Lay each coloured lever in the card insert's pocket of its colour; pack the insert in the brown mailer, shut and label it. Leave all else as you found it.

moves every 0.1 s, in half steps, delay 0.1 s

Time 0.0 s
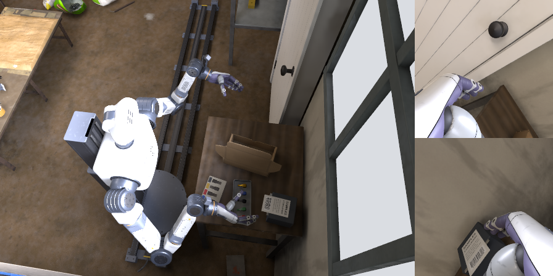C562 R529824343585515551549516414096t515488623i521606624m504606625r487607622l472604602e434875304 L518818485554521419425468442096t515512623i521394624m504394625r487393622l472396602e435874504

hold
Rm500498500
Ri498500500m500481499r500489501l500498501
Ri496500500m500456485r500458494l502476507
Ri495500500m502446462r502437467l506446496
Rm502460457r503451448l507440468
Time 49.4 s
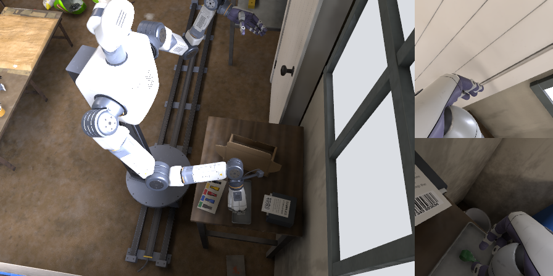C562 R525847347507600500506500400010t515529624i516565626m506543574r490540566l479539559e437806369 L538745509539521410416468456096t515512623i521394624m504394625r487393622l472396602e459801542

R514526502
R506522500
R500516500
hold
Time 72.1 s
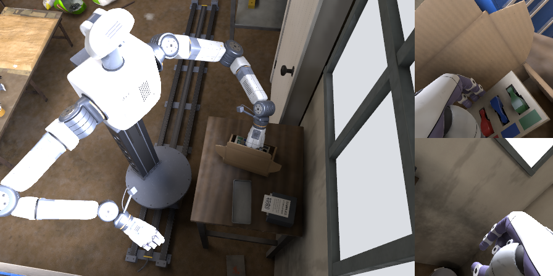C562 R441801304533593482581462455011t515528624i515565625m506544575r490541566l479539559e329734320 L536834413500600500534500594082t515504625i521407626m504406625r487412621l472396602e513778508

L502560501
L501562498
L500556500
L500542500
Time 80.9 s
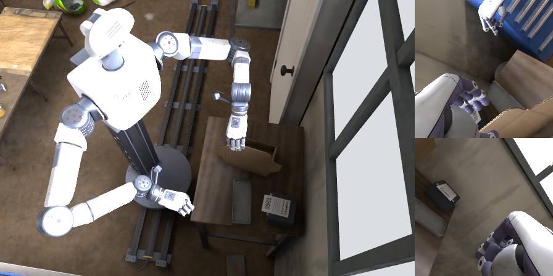C562 R472818343548584473585448488000t521544580i518547624m506543574r490541566l478539560e371753309 L517789401519598494535499594040t515480624i521426625m504426625r488425621l473423609e521767503

R539502614517494475500e547588525
R533494608518496473500e540588533
R526490597520500475500e532584536
R520486584520502477500e525574538
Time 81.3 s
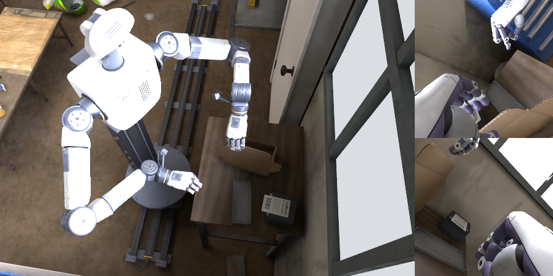C562 R479816366563576485574435483000t521544580i518547624m506543574r490541566l478539560e381771315 L517789401519598494535499594040t515480624i521426625m504426625r488425621l473423609e521767503

R515484571518504479500e518566537
R512484559516504482500e515556534
R509486545515504486500e509546529
R505488534512504489500e506534524
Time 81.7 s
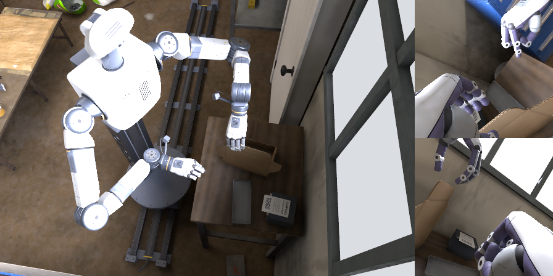C562 R482813379572569492565429473000t521544580i518547624m506543574r490541566l478539560e384783323 L517789401519598494535499594040t515480624i521426625m504426625r488425621l473423609e521767503

R503492521509502492500e501524517
R502496510
R500498503501500498500
hold
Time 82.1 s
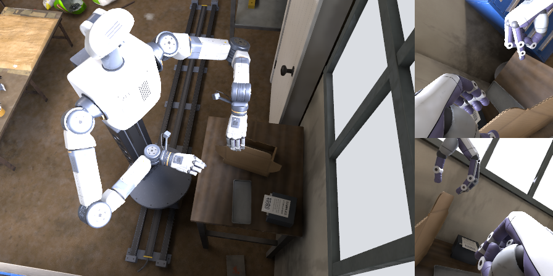C562 R483812382574567494562428469000t521544580i518547624m506543574r490541566l478539560e384786325 L517789401519598494535499594040t515480624i521426625m504426625r488425621l473423609e521767503

hold
R511512502
R523522504
R527524505
R524522505
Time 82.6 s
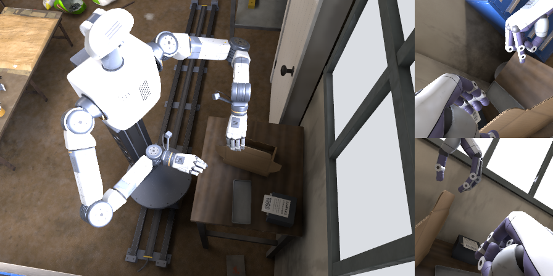C562 R486814383574567494562428469000t521544580i518547624m506543574r490541566l478539560e387788327 L517789401519598494535499594040t515480624i521426625m504426625r488425621l473423609e521767503

R516514503
hold
hold
hold
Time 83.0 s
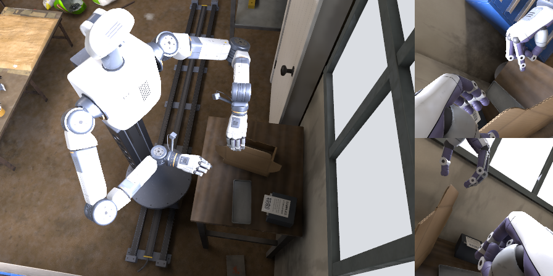C562 R489817383574567494562428469000t521544580i518547624m506543574r490541566l478539560e388789328 L517789401519598494535499594040t515480624i521426625m504426625r488425621l473423609e521767503

L500524500500498500500t500495500i500505500m500505500r500505500l500506500
L500548500
L500564500i500505500m500505500r500505500l500505500
L500568500t500497500i500505500m500505500r500505500l500505500
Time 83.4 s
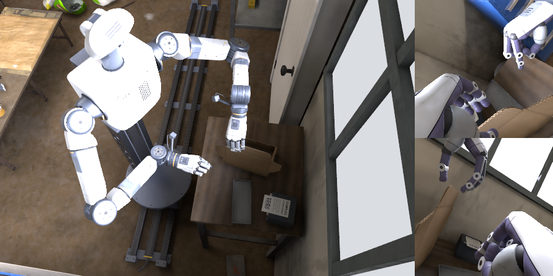C562 R488817383574567494562428469000t521544580i518547624m506543574r490541566l478539560e388789328 L517796400519598494534499594031t515476624i521430625m504430625r488430621l473428609e519770504

L499564502t500497500i500505500m500505500r500505500l500505500
L499556502t500497500i500505500m500505500r500505500l500505500
L502534501t500496500i500505500m500505500r500505500l500505500
L500512500t500496500i500505500m500505500r500505500l500505500
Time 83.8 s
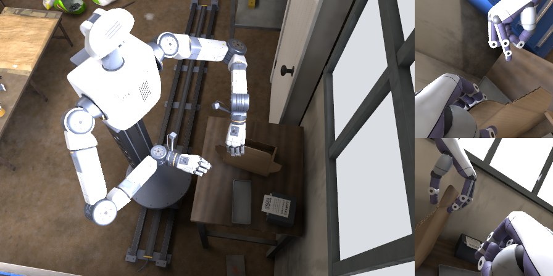C562 R488817383574567494562428469000t521544580i518547624m506543574r490541566l478539560e388789328 L517808401519598494534499594022t515473624i521436625m504436625r488436622l472434609e516774506

Lt500496500i500505500m500505500r500505500l500505500
Lt500496500i500505500m500505500r500505500l500505500
Lt500496500i500505500m500505500r500505500l500505500
Lt500496500i500505500m500505500r500505500l500505500
